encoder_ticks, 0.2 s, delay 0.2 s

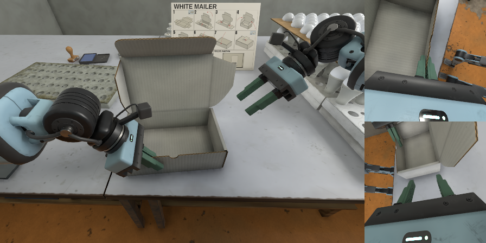R joints 133 36 -92 72 -44 76 -68, 609 -125 884, -16 68 -72, 98 19 -4, 55. L joints 118 52 -84 126 -91 58 -6, 454 92 798, 11 -56 -82, -98 -19 0, 3. Torso joints 249. Base. Head 6 44. Camera 243 8 1152, 72 8 -69, 10 -99 0
3559,2455,998,2865,1545,2918,1275,55,3391,2639,1098,3486,1009,2708,1984,3,249,0,0,2048,2116,2548

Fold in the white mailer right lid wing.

3530,2329,1015,2659,1559,2975,1225,55,3391,2638,1098,3486,1008,2709,1985,0,249,0,0,2048,2116,2549
